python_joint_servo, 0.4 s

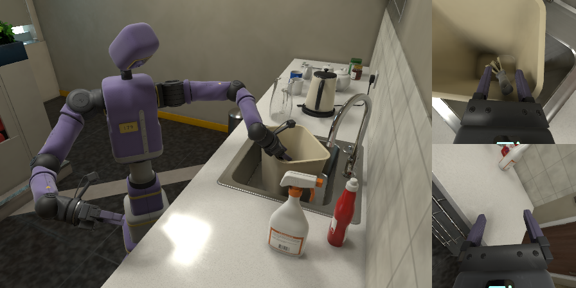R joints 47 38 -34 73 -64 59 -127, 471 -100 125, 34 90 -27, 60 1 80, 68. L joints 108 81 -123 91 -136 84 96, 313 521 98, 0 75 -67, 97 -17 -19, 42. Torso joints 416. Camera 1081 -52 701, -80 30 -52, 35 94 0
right.servo_j([0.820, 0.661, -0.596, 1.276, -1.109, 1.033, -2.214])
right.gripper.move(0.068)
left.servo_j([1.889, 1.406, -2.153, 1.592, -2.370, 1.470, 1.675])
left.gripper.move(0.042)
torso.move(0.416)

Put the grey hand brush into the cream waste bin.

right.servo_j([0.821, 0.663, -0.599, 1.279, -1.107, 1.030, -2.213])
left.servo_j([1.885, 1.443, -2.032, 1.720, -2.378, 1.625, 1.656])
